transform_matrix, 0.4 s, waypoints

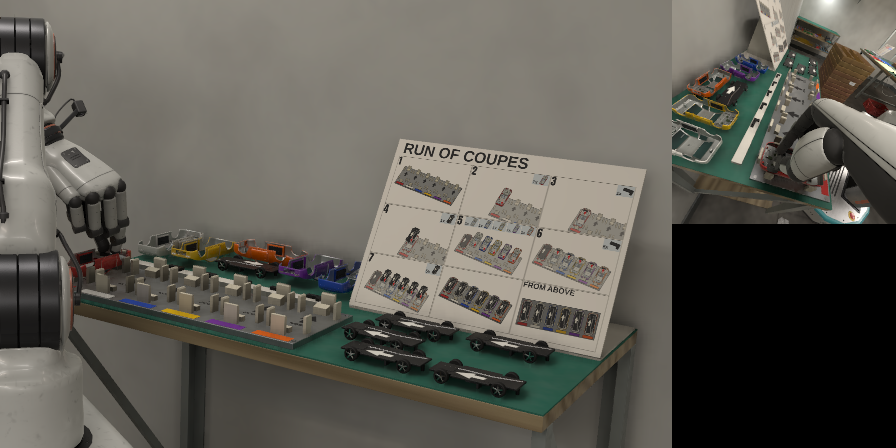R 353 526 49, 24 11 -96, 38 -93 -1, 0, tips 21 53 176, 23 79 178, 9 64 89, -15 61 79, -31 60 72. Base. Camera -260 -1224 497, 51 83 -21, 86 -51 5
matrix: 0.894 0.376 0.243 0.353 0.360 -0.927 0.106 0.526 0.265 -0.008 -0.964 0.049; gripper: 0.000; thumb: 0.021 0.053 0.176; index: 0.023 0.079 0.178; middle: 0.009 0.064 0.089; ring: -0.015 0.061 0.079; little: -0.031 0.060 0.072
base: 0.000 0.000 0.000

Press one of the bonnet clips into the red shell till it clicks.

matrix: 0.890 0.385 0.245 0.353 0.371 -0.923 0.100 0.526 0.264 0.002 -0.964 0.043; thumb: 0.022 0.063 0.173; index: 0.025 0.070 0.175; middle: 0.009 0.063 0.089; ring: -0.015 0.062 0.079; little: -0.030 0.059 0.073
